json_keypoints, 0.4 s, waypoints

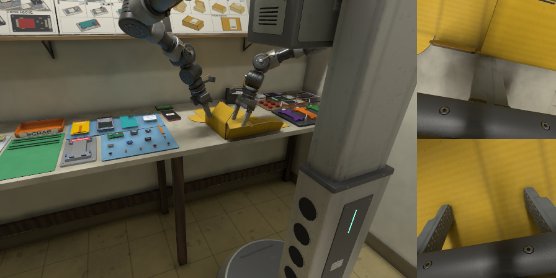R 500 -39 17, 1 34 -94, 100 -2 0, 89. L 488 126 77, 2 -40 -92, -100 -4 0, 0. Base. Camera -470 547 463, 82 -36 -44, -40 -92 1
{"right": {"points": [498.7, -80.2, 130.2, 445.0, -38.3, 17.3, 554.3, -40.6, 17.3]}, "left": {"points": [485.7, 174.0, 187.0, 477.6, 125.4, 77.1, 497.6, 126.1, 77.1]}, "base": [0.0, 0.0, 0.000]}

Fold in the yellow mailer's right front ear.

{"right": {"points": [463.5, -117.1, 154.9, 427.9, -83.7, 37.5, 512.2, -85.2, 41.8]}, "left": {"points": [502.6, 123.6, 206.6, 478.1, 80.4, 94.3, 530.0, 82.2, 94.3]}}
